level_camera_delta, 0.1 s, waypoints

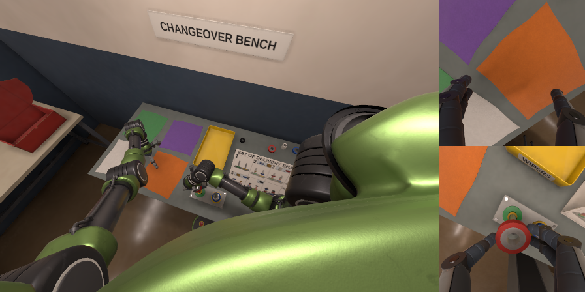R -126 822 177, 1 100 0, 96 -1 28, 47, tips 0 -32 145, 12 32 146, -12 34 146. L -416 858 378, 0 100 0, 37 0 -93, 126, tips 0 75 145, 12 -74 147, -12 -74 147. Base. Head -22 62. Camera 981, 0 88 47, 100 0 0

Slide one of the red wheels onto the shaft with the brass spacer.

R500512500501500500485t500513497i500490498m500488498 L500499500500500500500 B500500500 E499500
